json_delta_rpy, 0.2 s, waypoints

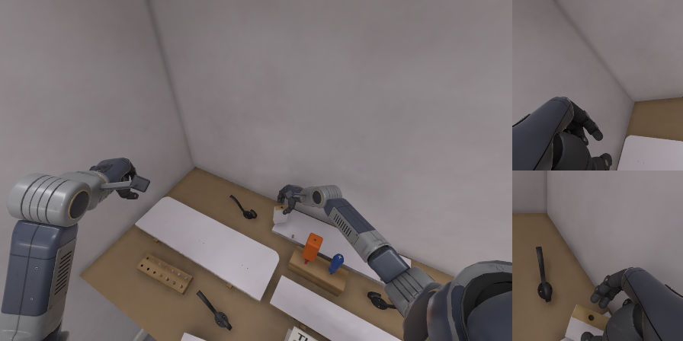R 582 -220 1002, 2 34 -94, 100 -2 1, 40, tips 15 19 124, 23 74 126, 6 74 125, -10 41 66, -22 39 59. L 516 212 1287, 26 -1 -97, -97 0 -26, 10, tips 15 -29 125, 16 -64 125, 6 -44 74, -10 -41 66, -21 -39 59. Base. Camera 113 -16 1706, 69 -14 -71, -20 -98 0

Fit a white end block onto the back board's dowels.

{"right": {"position": {"x": -1.1, "y": 1.7, "z": 6.3}, "rotation": {"roll": -9.4, "pitch": 0.4, "yaw": 0.5}, "grip": 0.42, "thumb": {"thumb_x": 0.2, "thumb_y": 0.1, "thumb_z": 0.0}, "index": {"index_x": 0.0, "index_y": 0.1, "index_z": 0.0}, "middle": {"middle_x": 0.0, "middle_y": 0.1, "middle_z": 0.0}, "ring": {"ring_x": 0.0, "ring_y": -0.1, "ring_z": -0.2}, "little": {"little_x": 0.2, "little_y": 0.0, "little_z": -0.3}}, "left": {"position": {"x": 0.2, "y": 0.0, "z": -0.1}, "thumb": {"thumb_x": 0.7, "thumb_y": 0.1, "thumb_z": 0.0}, "index": {"index_x": -0.1, "index_y": 0.1, "index_z": 0.0}, "middle": {"middle_x": -0.1, "middle_y": -0.1, "middle_z": -0.2}, "ring": {"ring_x": 0.0, "ring_y": 0.2, "ring_z": -0.8}, "little": {"little_x": -0.6, "little_y": -0.4, "little_z": -0.4}}, "base": {"forward": -0.1, "left": 0.1, "turn_left": 0.0}}
